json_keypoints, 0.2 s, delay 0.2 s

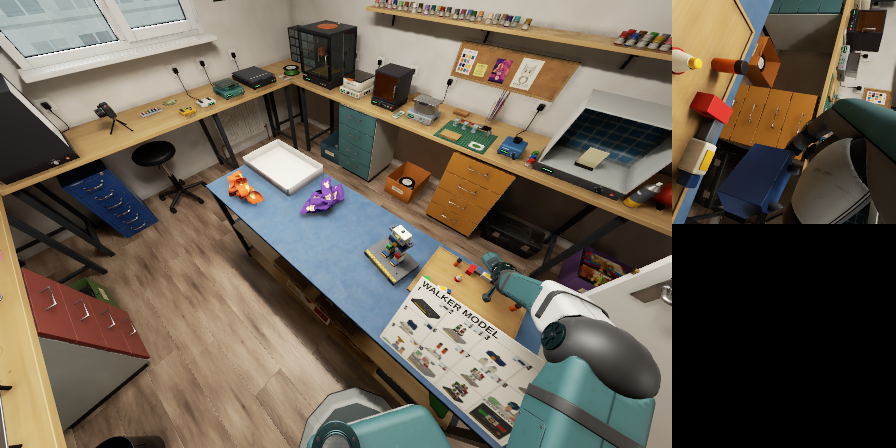R 624 485 940, 72 -7 -69, 3 100 -7, 38, tips 15 9 125, 15 81 126, 6 44 67. Base. Head 77 52. Camera -43 247 1688, 14 60 -79, 98 -22 0
{"arm": {"points": [536.6, 493.1, 1021.9, 622.8, 455.9, 941.8, 624.3, 513.7, 937.5], "thumb": [15.1, 9.1, 124.5], "index": [15.5, 80.5, 125.6], "middle": [6.2, 43.7, 66.6]}, "base": [0.0, 0.0, 0.000], "head": [1.349, 0.905]}

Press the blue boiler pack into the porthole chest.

{"arm": {"points": [468.4, 550.0, 1066.2, 556.6, 531.2, 984.2, 552.4, 574.1, 981.2], "thumb": [15.7, 13.7, 124.4], "index": [15.8, 75.7, 125.3], "middle": [6.1, 43.7, 66.5]}, "base": [0.1, 0.0, 0.000], "head": [1.349, 0.906]}
